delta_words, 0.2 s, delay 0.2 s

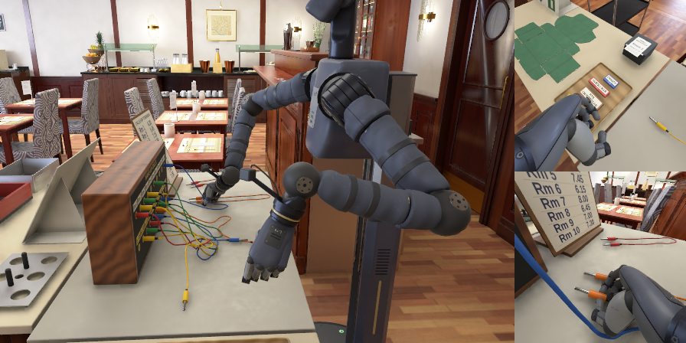R -226 639 1505, -51 86 -8, -17 0 99, 0, tips 18 35 105, 19 57 107, 6 43 67, -10 40 60, -21 39 55. L -9 446 715, -27 82 50, 31 -42 85, 11, tips 18 -29 107, 18 -66 107, 6 -43 74, -10 -41 66, -21 -39 60. Camera 635, 0 31 95, 100 -1 0

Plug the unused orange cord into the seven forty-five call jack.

R up 26 tipaway 0 close 1t501513493i503487493m500501496r499501496l500501497 L right 0 tipaway 0 open 1t500500500i500501500m500500500r500500500l500500500
